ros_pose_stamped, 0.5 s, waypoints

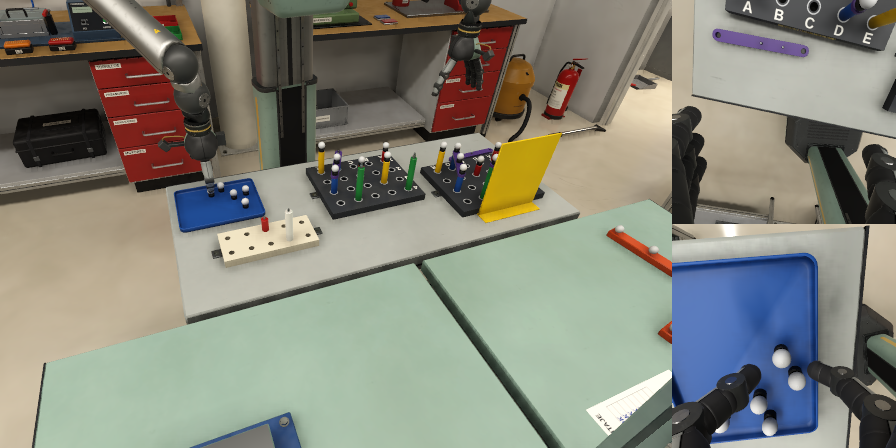R 347 -429 906, -6 1 -100, -99 15 6, 38, tips 0 -28 145, 23 102 129, 0 27 146, -23 103 129. L 414 317 1053, 0 0 -100, 0 -100 0, 126, tips 0 76 145, 23 -74 147, 0 -74 147, -23 -74 147. Base. Camera 1276 -611 1540, -64 40 -65, 50 87 4
right_pose: {position: {x: 0.3466, y: -0.4286, z: 0.9059}, orientation: {x: 0.653, y: -0.757, z: -0.023, w: 0.017}}
right_gripper: {position: 0.0377}
right_thumb: {thumb_x: 0.0000, thumb_y: -0.0283, thumb_z: 0.1449}
right_index: {index_x: 0.0230, index_y: 0.1024, index_z: 0.1291}
right_middle: {middle_x: 0.0000, middle_y: 0.0271, middle_z: 0.1464}
right_ring: {ring_x: -0.0230, ring_y: 0.1028, ring_z: 0.1291}
left_pose: {position: {x: 0.4139, y: 0.3171, z: 1.0527}, orientation: {x: 1.000, y: 0.000, z: -0.001, w: 0.001}}
left_gripper: {position: 0.1261}
left_thumb: {thumb_x: 0.0000, thumb_y: 0.0757, thumb_z: 0.1449}
left_index: {index_x: 0.0230, index_y: -0.0740, index_z: 0.1466}
left_middle: {middle_x: 0.0000, middle_y: -0.0740, middle_z: 0.1466}
left_ring: {ring_x: -0.0230, ring_y: -0.0740, ring_z: 0.1466}
base: {forward: 0.0000, left: 0.0000, turn_left: 0.000}

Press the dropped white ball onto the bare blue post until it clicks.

right_pose: {position: {x: 0.3468, y: -0.4274, z: 0.8829}, orientation: {x: 0.653, y: -0.757, z: -0.024, w: 0.022}}
right_gripper: {position: 0.0212}
right_thumb: {thumb_x: 0.0000, thumb_y: -0.0184, thumb_z: 0.1449}
right_index: {index_x: 0.0230, index_y: 0.1030, index_z: 0.1287}
right_middle: {middle_x: 0.0000, middle_y: 0.0175, middle_z: 0.1464}
right_ring: {ring_x: -0.0230, ring_y: 0.1021, ring_z: 0.1291}
left_pose: {position: {x: 0.4145, y: 0.3173, z: 1.0524}, orientation: {x: 1.000, y: 0.000, z: -0.001, w: 0.001}}
base: {forward: -0.0001, left: 0.0000, turn_left: 0.000}
